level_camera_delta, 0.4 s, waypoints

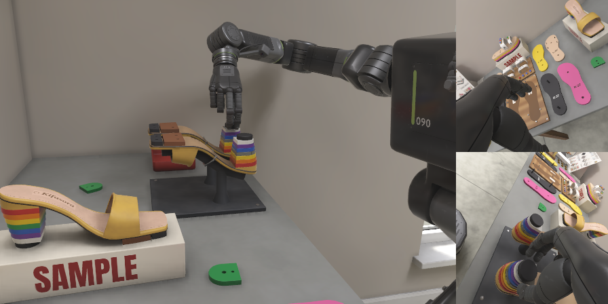R 12 179 927, 0 100 -2, 6 -2 -100, 43, tips 15 17 125, 24 75 125, 6 75 125, -10 40 65, -22 40 58. L 271 28 382, 0 100 0, 94 0 33, 96, tips 15 12 123, 21 -106 124, 4 -106 125, -13 -107 122, -28 -104 102. Base. Camera 343, 0 27 96, 100 -1 0

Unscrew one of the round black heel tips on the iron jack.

R500499500500595500499t500500500i500500500m501500500r500500501l501499502 L501500501500500500500 B500500500
